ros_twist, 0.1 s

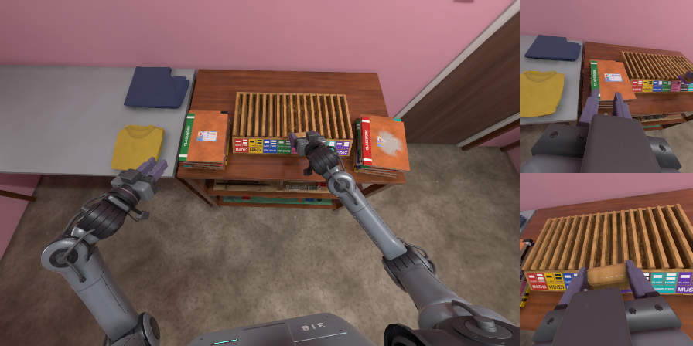R 590 -229 161, 81 -1 -58, -1 -100 0, 69. L 495 273 255, 83 -34 -44, -37 -93 1, 28. Base. Camera 215 -8 789, 36 -5 -93, -14 -99 0

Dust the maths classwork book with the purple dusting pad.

right_twist: {linear: {x: -0.065, y: -0.227, z: -0.003}, angular: {x: 0.01, y: -0.01, z: -0.19}}
right_gripper: {position: 0.060}
left_twist: {linear: {x: 0.000, y: 0.000, z: 0.000}, angular: {x: 0.00, y: 0.00, z: 0.00}}
left_gripper: {position: 0.028}
cmd_vel: {linear: {x: 0.000, y: 0.000}, angular: {z: 0.00}}
